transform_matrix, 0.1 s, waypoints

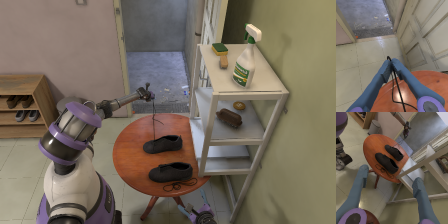R 535 -112 359, -16 89 -43, 87 33 36, 100. L 451 892 139, 39 61 -69, 92 -19 35, 0. Camera 347 -615 1322, 11 74 -66, 99 -14 2
right matrix: -0.466 0.871 -0.158 0.535 0.320 0.332 0.887 -0.112 0.825 0.363 -0.433 0.359; gripper: 0.100
left matrix: -0.089 0.917 0.388 0.451 0.768 -0.185 0.613 0.892 0.634 0.353 -0.688 0.139; gripper: 0.000

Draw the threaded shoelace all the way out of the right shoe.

right matrix: -0.465 0.871 -0.158 0.535 0.320 0.332 0.887 -0.112 0.825 0.362 -0.433 0.358
left matrix: -0.087 0.919 0.385 0.451 0.775 -0.181 0.605 0.899 0.626 0.351 -0.696 0.176
